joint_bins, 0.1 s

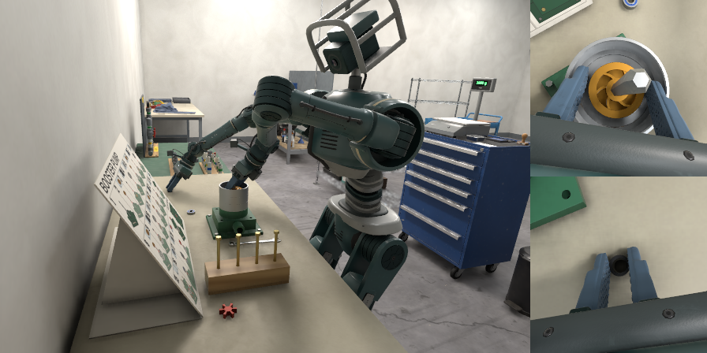R joints 78 63 -116 55 -44 25 138, 567 -553 19, 58 8 -81, 13 -99 0, 20. L joints 107 -4 -116 112 54 -51 91, 365 -147 150, 42 -41 -81, -70 -71 0, 62. Torso joints 432. Base. Camera 596 924 523, -29 -91 -29, -96 29 4

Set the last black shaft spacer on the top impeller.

132 129 126 131 125 128 131 1 129 129 129 131 129 127 128 144 128 128 128 128
